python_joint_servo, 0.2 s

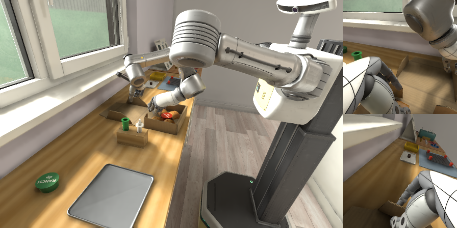R joints 93 7 -95 30 -110 95 -38, 780 -41 43, 33 -6 -94, -8 -100 4, 11, tips 15 31 134, 16 69 136, 7 47 80, -11 43 71. L joints 98 51 -102 123 -142 74 -21, 600 95 75, 37 -43 -82, -79 -61 -4, 23, tips 14 -23 134, 16 -79 136, 6 -47 80, -11 -44 72. Torso joints 644. Base. Camera 400 825 468, 15 -86 -48, -98 -21 7
right.servo_j([1.628, 0.125, -1.664, 0.521, -1.926, 1.656, -0.670])
right.gripper.move(0.011)
right.move_thumb(0.015, 0.031, 0.134)
right.move_index(0.016, 0.069, 0.136)
right.move_middle(0.007, 0.047, 0.080)
right.move_ring(-0.011, 0.043, 0.071)
left.servo_j([1.706, 0.883, -1.778, 2.147, -2.484, 1.287, -0.366])
left.gripper.move(0.023)
left.move_thumb(0.014, -0.023, 0.134)
left.move_index(0.016, -0.079, 0.136)
left.move_middle(0.006, -0.047, 0.080)
left.move_ring(-0.011, -0.044, 0.072)
torso.move(0.644)
base.move(0.000, 0.000, 0.000)

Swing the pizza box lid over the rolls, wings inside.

right.servo_j([1.627, 0.132, -1.664, 0.528, -1.926, 1.655, -0.668])
right.move_ring(-0.011, 0.044, 0.072)
left.servo_j([1.706, 0.879, -1.776, 2.144, -2.482, 1.288, -0.367])
left.move_thumb(0.015, -0.024, 0.134)
left.move_index(0.016, -0.078, 0.136)
left.move_ring(-0.011, -0.043, 0.071)
